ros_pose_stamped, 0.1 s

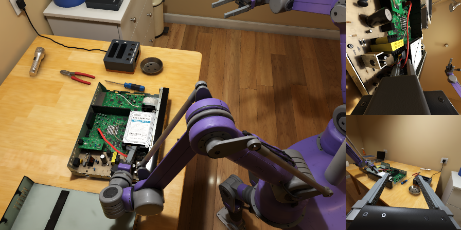R 554 -101 296, 16 98 -7, 98 -17 -7, 80. L 332 468 50, 66 -61 -44, 28 -34 90, 16. Camera -110 615 897, 47 -34 -81, -58 -81 1
right_pose: {position: {x: 0.5541, y: -0.1010, z: 0.2957}, orientation: {x: -0.574, y: -0.453, z: -0.504, w: 0.459}}
right_gripper: {position: 0.0800}
left_pose: {position: {x: 0.3324, y: 0.4678, z: 0.0502}, orientation: {x: 0.787, y: 0.315, z: 0.229, w: 0.478}}
left_gripper: {position: 0.0161}

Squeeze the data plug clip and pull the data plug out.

right_pose: {position: {x: 0.5540, y: -0.1012, z: 0.2957}, orientation: {x: -0.574, y: -0.453, z: -0.504, w: 0.459}}
left_pose: {position: {x: 0.3350, y: 0.4647, z: 0.0481}, orientation: {x: 0.786, y: 0.313, z: 0.232, w: 0.481}}
